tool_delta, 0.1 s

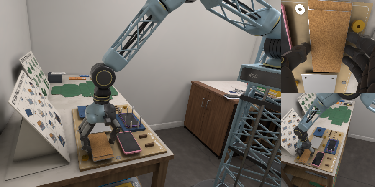R -128 425 594, -2 100 -1, -92 -2 -40, 73, tips 0 -50 176, 30 47 178, 0 47 178, -30 47 178. Camera 472, 3 32 95, 100 -9 0

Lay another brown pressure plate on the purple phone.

R500500494500500500484t500506499i500496500m500496500r500496500
